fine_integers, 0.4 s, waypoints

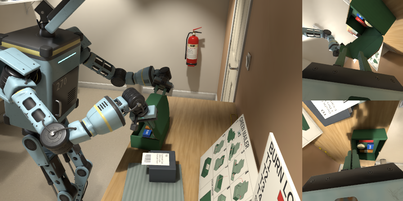R 563 -138 1015, 26 47 -85, -96 4 -27, 2. L 545 173 1022, -3 -97 -25, 93 6 -35, 36. Base. Camera 736 -1042 1605, -17 88 -45, 98 19 0
56330,-13815,101528,-18594,18044,1921,192,54493,17320,102160,11907,16823,-13342,3579,0,0,0

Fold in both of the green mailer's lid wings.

56311,-13812,101507,-18595,17974,1936,4,54606,18910,104582,15683,17562,-8406,3579,-3,1,0
